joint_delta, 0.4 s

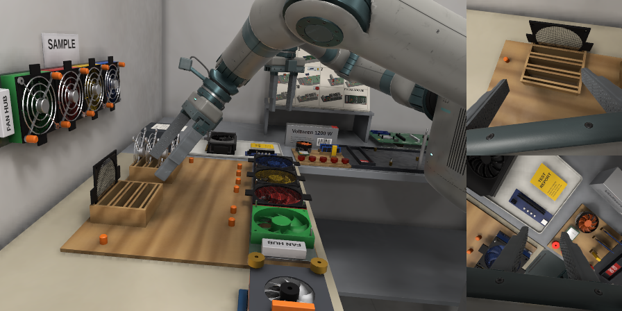R joints 103 76 -80 115 -77 109 -78, 464 -461 175, 0 0 -100, -87 -50 0, 56. L joints 114 11 -117 93 -105 75 -75, 745 51 128, 57 21 -79, 34 -94 0, 128. Torso joints 548. Base. Camera 555 778 385, 4 -95 -30, -100 -7 6

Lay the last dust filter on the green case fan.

L473537432540201366518500 B500500500
